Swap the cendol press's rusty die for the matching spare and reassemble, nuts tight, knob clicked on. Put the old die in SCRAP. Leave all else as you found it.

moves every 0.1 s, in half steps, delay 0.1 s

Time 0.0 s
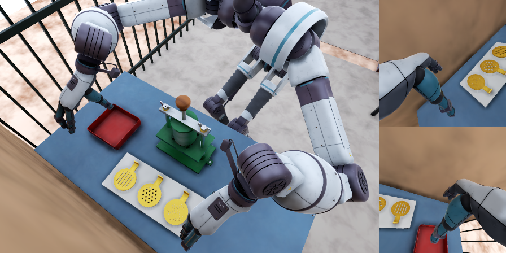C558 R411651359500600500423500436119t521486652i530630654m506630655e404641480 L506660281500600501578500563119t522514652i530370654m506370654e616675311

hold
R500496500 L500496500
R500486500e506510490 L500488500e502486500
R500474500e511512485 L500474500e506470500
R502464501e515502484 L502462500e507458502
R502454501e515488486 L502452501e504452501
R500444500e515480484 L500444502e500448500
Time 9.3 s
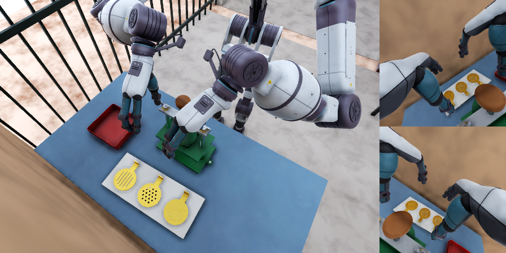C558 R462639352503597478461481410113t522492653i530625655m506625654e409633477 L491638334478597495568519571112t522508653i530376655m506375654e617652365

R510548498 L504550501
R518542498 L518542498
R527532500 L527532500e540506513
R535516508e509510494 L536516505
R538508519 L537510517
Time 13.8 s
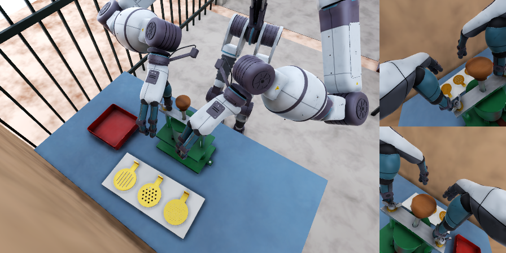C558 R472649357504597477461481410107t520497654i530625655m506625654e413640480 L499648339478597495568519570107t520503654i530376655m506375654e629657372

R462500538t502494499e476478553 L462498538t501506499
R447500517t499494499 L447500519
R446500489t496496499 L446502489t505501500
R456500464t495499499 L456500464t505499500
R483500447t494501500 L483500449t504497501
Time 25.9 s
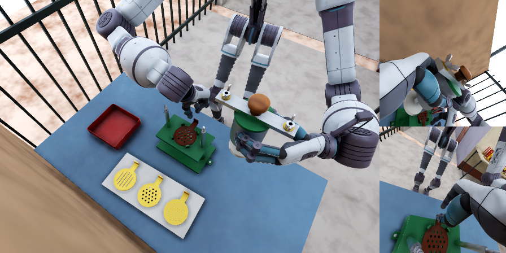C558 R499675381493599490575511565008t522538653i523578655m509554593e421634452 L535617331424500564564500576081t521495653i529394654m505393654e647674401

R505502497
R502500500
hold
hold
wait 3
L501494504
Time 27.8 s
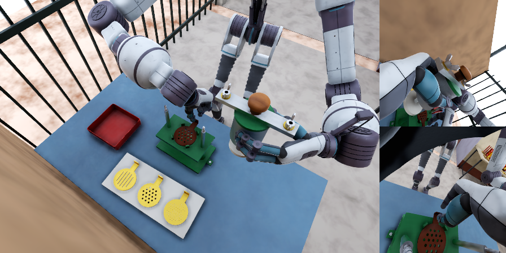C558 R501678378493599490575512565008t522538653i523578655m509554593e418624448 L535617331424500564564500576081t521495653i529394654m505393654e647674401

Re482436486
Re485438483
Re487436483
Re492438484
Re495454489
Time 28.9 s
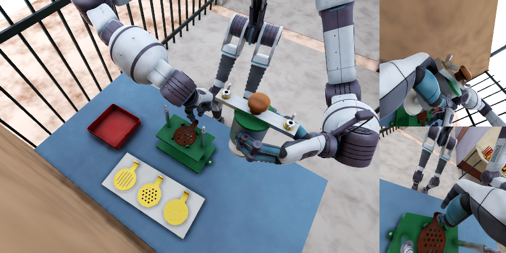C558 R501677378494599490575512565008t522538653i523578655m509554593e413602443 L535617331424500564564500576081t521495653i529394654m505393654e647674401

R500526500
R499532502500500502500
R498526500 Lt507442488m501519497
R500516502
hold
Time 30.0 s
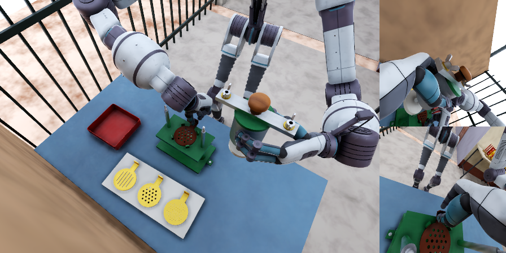C558 R501684378493599490575512565008t522538653i524578655m509554593e414606443 L535617331423500564564500577081t519495653i529394654m505393654e647674401

Rt500504500i500495500
Rt500504500i500496500
Ri500495500
Rt500504500i501495500
Rt500504500i501495500
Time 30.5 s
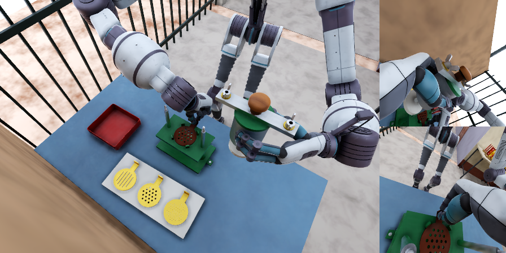C558 R501684378493599490575512565000t522544653i524571655m509554593e414606443 L535617331424500564564500576081t519495653i529394654m505393654e647674401

Rt500504498i501495498
Rt502517494i503483493m500500497
Rt503529488i505472486m500499496
Rt504532486i506469484m500499496 Lt510442488
Rt504532486i506468484m500500496
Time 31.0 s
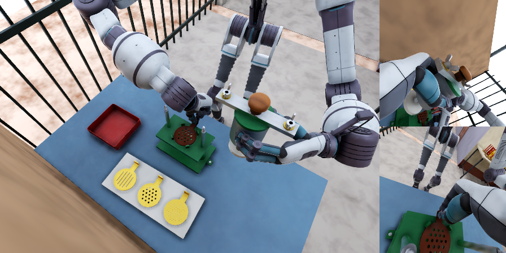C558 R501684378493599490575512565000t522547653i525566654m509554591e414606443 L535617331423500564564500577081t519495653i529394654m505393654e647674401

Rm500500496
Rm500500496
Rm500500496
R500490502
R500474502t505532485i506469484m500500496
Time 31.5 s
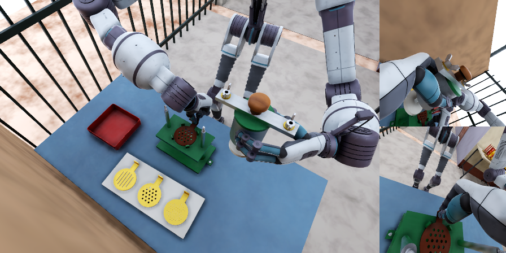C558 R501684378493599490575512565000t521548653i525565654m509554584e414606443 L535617331424500564564500576081t521495653i529394654m505393654e647674401

R500462508e491476504
R501458522e486474510
R503466545m500501498e478480526
R503478571e471490542
R494488590500504500500e462492563
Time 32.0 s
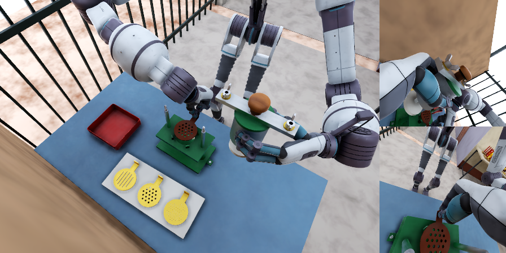C558 R502676382493599490575512565000t521548652i525565655m509554580e411602445 L535617331423500564564500577081t521495653i529394654m505393654e647674401

R475494597500508500500e454494582
R450498587500512500500e451490599
R422502569500516500500e452488611
R403504551500522500500e455484618
R393508543500524500500e462484619
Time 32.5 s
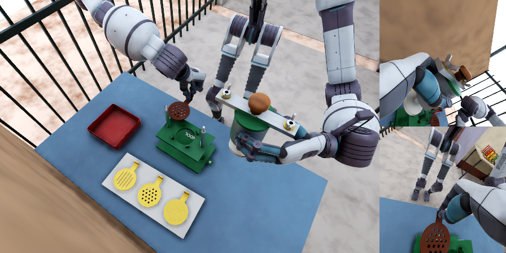C558 R493675403492599490580512559000t521548652i525565655m509555579e401599466 L535616331423500564564500577081t521495653i529394654m505393654e647674401

R391508535500524500500e470482611
R391512525500524502500e478484600
R393516510499522502500t506532486m500501500e485486580
R393520494497522505500e490488560
R396526479498522507500e495494538
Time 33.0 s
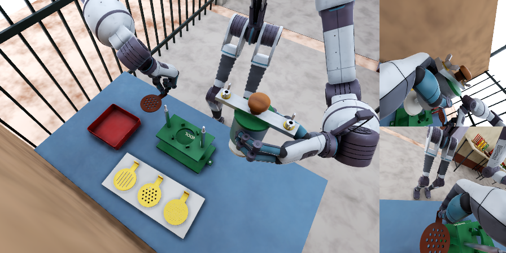C558 R466678411491599492590512541000t521548653i525565655m509555579e393595493 L535616331423500564564500577081t521495653i529394654m505393654e647674401

R398526464496520507500e499496519
R402528454496518507500 Lt507442488
R405530452496518507500
R407528451496518507500
R412528452496518509500
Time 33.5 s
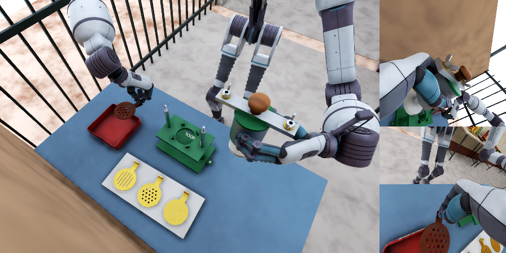C558 R440686402485599492596516525000t521548653i525565655m509556579e393596497 L535617331423500564564500577081t520495653i529394654m505393654e647674401

R424524459496516507500e502504483
R443518469496512507500e501498487
R462510479495508505500
R481504488t507532485
R491502496
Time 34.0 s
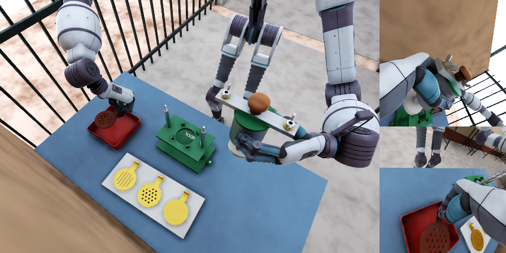C558 R422691393480598492597521512000t521548653i525565655m509556579e394597494 L535617331423500564564500577081t519495653i529394654m505393654e647674401

hold
R500498500
hold
hold
R502510501500500500500
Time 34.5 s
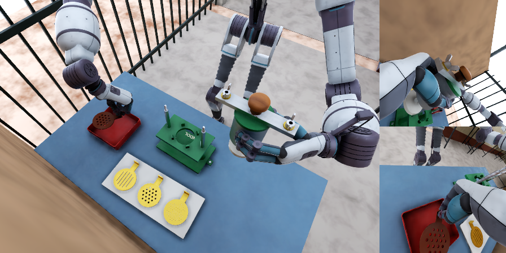C558 R420692392480598491597521512000t522548653i525565655m509556579e394597493 L535617331424500564564500576081t519495653i529394654m505393654e647674401

R504524501501500496500
R504546501500500494500
R502556500501500496500
R502558501 Lt510442488
R502548500500500500500e507518486
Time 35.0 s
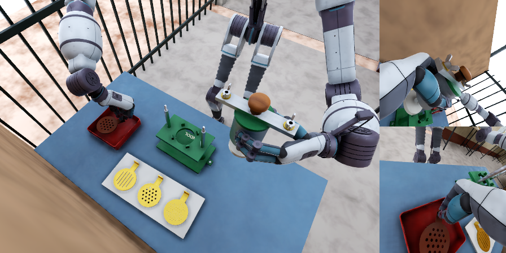C558 R421702392483598493598517512000t522548653i526565655m509556579e395602491 L535617331423500564564500577081t519495653i529394654m505393654e647674401

R500536502e504510491
R500524502
hold
R500502500
hold
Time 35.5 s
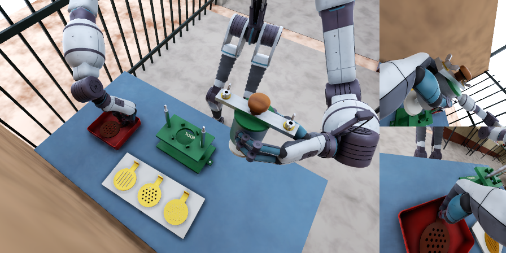C558 R421709392484598493598517512000t522548653i526565655m509556579e396605489 L535617331424500564564500576081t521495653i529394654m505393654e647674401

hold
hold
R500500502500500500500t504517494i503484493
Rt499500500i500499500
Rt500499500i499500500
R500498502i499501500
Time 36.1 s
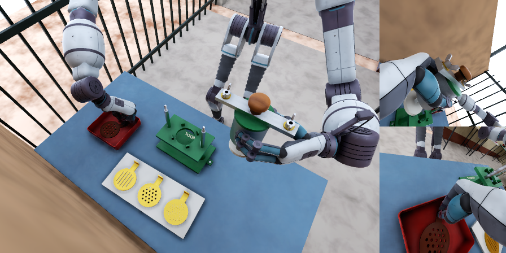C558 R421709392484598493598517512000t522547653i527566655m509556579e396605489 L535617331423500564564500577081t521495653i528394654m505393654e647674401

R500484500t501500499
R500466500i500501499
R503442497t500496499i499505499m500500501
R507430494500498500500t500492500i498511499m500499506
R519436477500492500500i498510501m500497506e498476482
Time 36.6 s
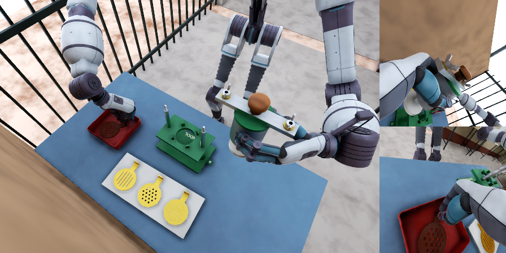C558 R421703392484598493598517512000t522545652i525568654m509556579e395603490 L535617331424500564564500576081t521495653i528394654m505393654e647674401

R531456457501486498500t500496501m500497506e504486451
R547478433501480498500m500498505e515500420 Lt507442488
R558490418502476500500m500500503e526512399
R566494409502474500500m500500503e536514388
R566496409502474500500m500500503e541514385
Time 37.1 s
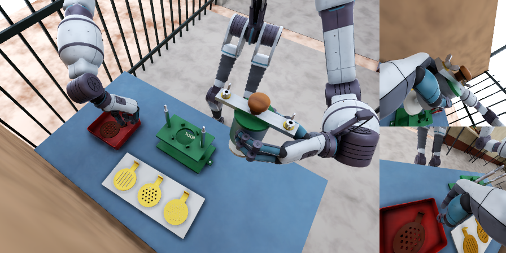C558 R430693379486599491596516525008t522537653i523579655m509552588e397601477 L535617331424500564564500576081t520495653i529394654m505393654e647674401

R566496409502472500500m500501503e548512387
R564496412502472500500e552510388
R566494409502474500500m500501502e559506390
R566496409502474500500m500501502e566508393
R566496409500472500500e574508393
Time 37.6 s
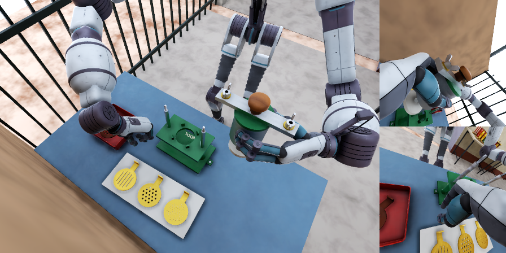C558 R447693356489599490587514547008t522537653i523579655m509553592e410604448 L535617331424500564564500576081t519495653i529394654m505393654e647674401

R564494410500474500500e581504397
R561496415500474500500e587502402
R557500422500476500500e587502410
R545512441500482500500e576508432
R530526462500488500500e558514452
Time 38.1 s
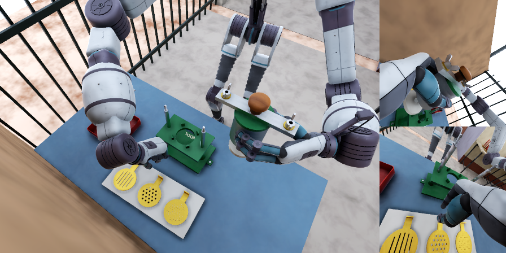C558 R463692334493599490574512566009t522537653i523578655m509554593e431606422 L535617331424500564564500576081t519495653i529394654m505393654e647674401

R512536483
R503542495
R498530500
R500516502 Lt510442488
R500504502
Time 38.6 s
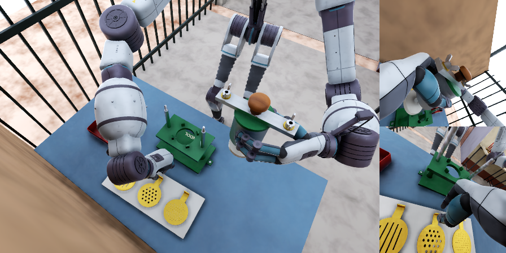C558 R467700328494599490571511570009t522537653i523578655m509554593e440610416 L535617331424500564564500576081t519495653i529394654m505393654e647674401

R500502502
hold
R500500500
hold
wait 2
R498512500
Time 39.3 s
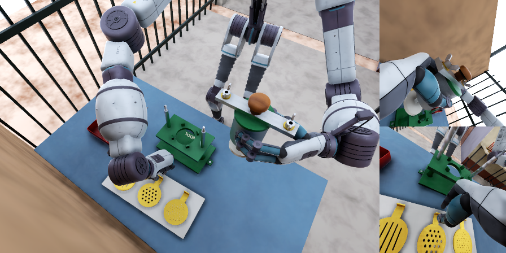C558 R467701328494599489571512570009t522537653i523578655m509554593e441611416 L535617331423500564564500576081t521495653i528394654m505393654e647674401

R496526499500498500500
R496534499
R498528499
R500516500
hold
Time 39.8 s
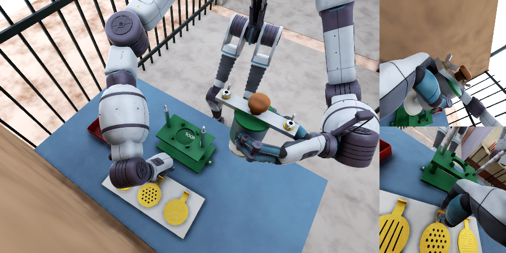C558 R466708328494599490570512570009t522537653i523578655m509554593e444614415 L535617331424500564564500576081t521495653i528394654m505393654e647674401

hold
hold
Rt500502500i501497500
Rt500505500i501494500
hold
Rt500504500i501493500
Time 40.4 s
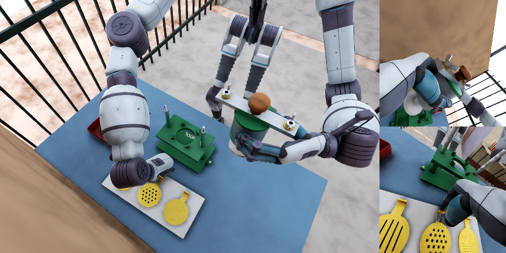C558 R466708328494599489570512570007t522538653i524577655m509554593e444614414 L535617331423500564564500577081t521495653i528394654m505393654e647674401

Rt500504500i501493500
Rt499504500i500494500 Lt507442488
Rt499504500i500494499
Rt499504500
Rt501507498i502491497m500500499
